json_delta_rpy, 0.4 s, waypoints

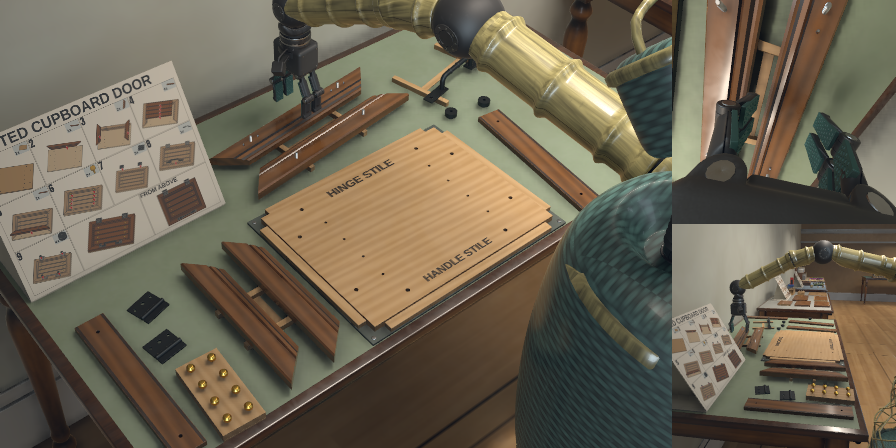R 1019 -161 70, 0 0 -100, 99 11 0, 72. Base. Camera -317 858 1361, 54 -46 -70, -64 -77 1

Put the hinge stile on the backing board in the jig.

{"arm": {"position": {"x": -0.7, "y": -1.9, "z": -39.4}, "rotation": {"roll": 0.0, "pitch": -0.1, "yaw": 0.0}}}
